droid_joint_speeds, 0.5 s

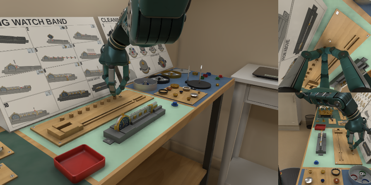R joints 64 33 61 29 -65 131, 355 -455 37, 0 0 -100, -94 35 0, 0, tips 0 -6 153, 8 4 153, -7 4 153. Torso joints 779. Base. Camera 88 206 295, 25 -90 -35, -96 -28 3

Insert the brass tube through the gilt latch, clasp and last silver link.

[0.00, -0.01, 0.13, -0.02, -0.11, 0.06, 1.00, 0.000, 0.000, 0.000, 0.000, 0.000, 0.000, 0.000, 0.000, 0.000, 0.000, 0.000, 0.000, 0.000]
